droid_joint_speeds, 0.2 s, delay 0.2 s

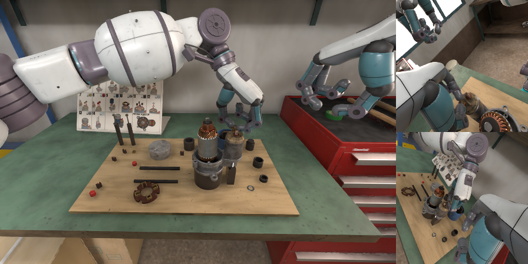R joints 4 110 58 127 106 -65 24, 571 -240 296, 0 0 -100, 84 54 0, 7, tips 24 39 134, 26 78 136, 9 54 93. L joints 132 23 -82 88 124 -81 -51, 677 -94 195, 0 7 -100, 47 88 7, 0, tips 23 -43 133, 27 -72 135, 9 -54 83. Torso joints 326. Base. Camera 256 1 439, 86 2 -52, 2 -100 0

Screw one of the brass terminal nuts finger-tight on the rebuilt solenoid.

[0.00, 0.00, 0.00, 0.00, 0.00, 0.00, 0.00, 0.94, 0.000, 0.000, 0.000, 0.000, 0.000, 0.000, 0.000, 0.000, 0.000, 0.38, 0.21, -0.39, 0.54, -0.80, 0.66, 1.92, 0.97, 0.000, 0.000, 0.000, 0.000, -0.005, 0.000, 0.000, 0.000, 0.000, 0.000, 0.000, 0.000, 0.00]
